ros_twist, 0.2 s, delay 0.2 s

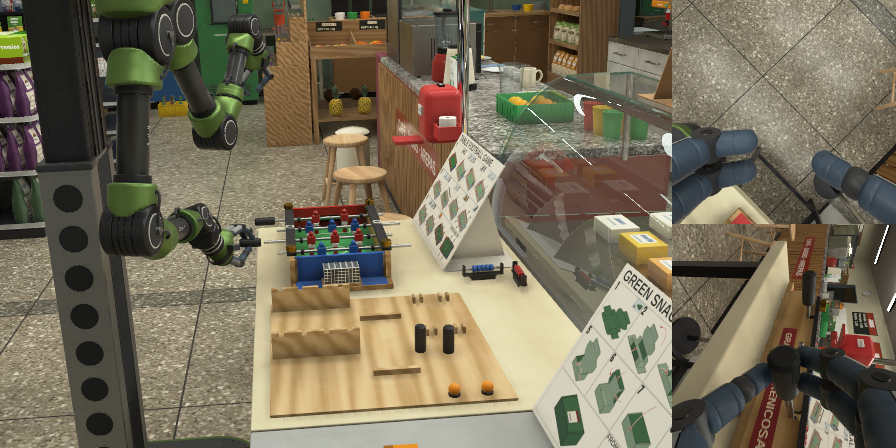R 245 148 867, 51 83 -22, 1 26 97, 15, tips 0 -16 145, 12 16 146, -12 16 147. L 266 706 1168, -22 26 -94, 76 65 0, 36, tips 0 27 129, 12 -26 130, -12 -26 131. Base. Camera 340 -1879 1559, 6 95 -31, 100 -8 -4

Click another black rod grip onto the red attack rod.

right_twist: {linear: {x: 0.014, y: -0.003, z: -0.002}, angular: {x: -0.01, y: -0.06, z: -0.08}}
right_gripper: {position: 0.000}
right_thumb: {thumb_x: 0.000, thumb_y: 0.000, thumb_z: 0.000}
right_index: {index_x: 0.000, index_y: 0.000, index_z: 0.000}
right_middle: {middle_x: 0.000, middle_y: 0.000, middle_z: 0.000}
left_twist: {linear: {x: 0.000, y: 0.000, z: 0.000}, angular: {x: 0.00, y: 0.00, z: 0.00}}
left_gripper: {position: 0.036}
left_thumb: {thumb_x: 0.000, thumb_y: 0.000, thumb_z: 0.000}
left_index: {index_x: 0.000, index_y: 0.000, index_z: 0.000}
left_middle: {middle_x: 0.000, middle_y: 0.000, middle_z: 0.000}
cmd_vel: {linear: {x: 0.000, y: 0.000}, angular: {z: 0.00}}
